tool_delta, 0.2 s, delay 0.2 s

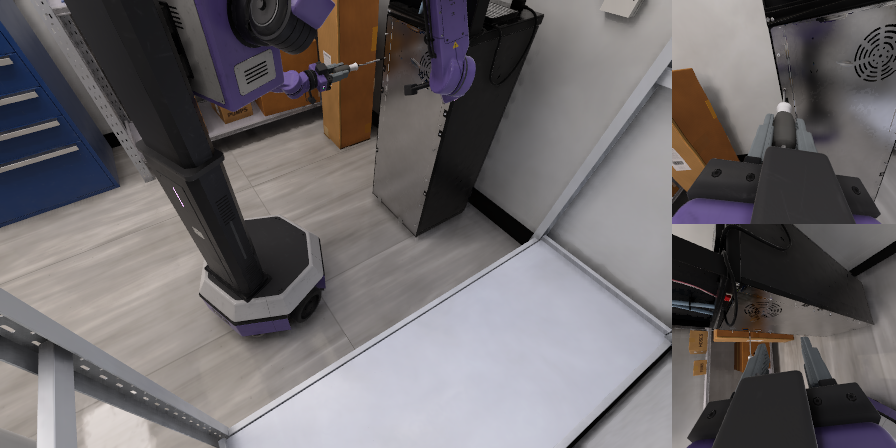R 280 417 844, 23 50 83, 39 74 -55, 47. L 11 544 1230, 86 0 51, 48 35 -81, 29. Base. Camera 1312, -2 76 65, 100 3 0

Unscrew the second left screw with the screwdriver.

R500500500 L500500504501500552490
